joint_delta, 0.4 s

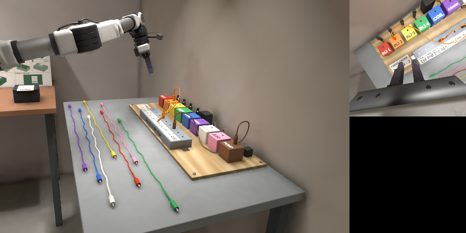R joints -12 103 -87 63 -98 92 71, 771 445 220, 33 2 -94, 4 -100 0, 22. Torso joints 625. Base. Camera 839 -816 443, 4 94 -33, 100 -2 6

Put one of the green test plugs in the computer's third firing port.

R523485542495596582599500
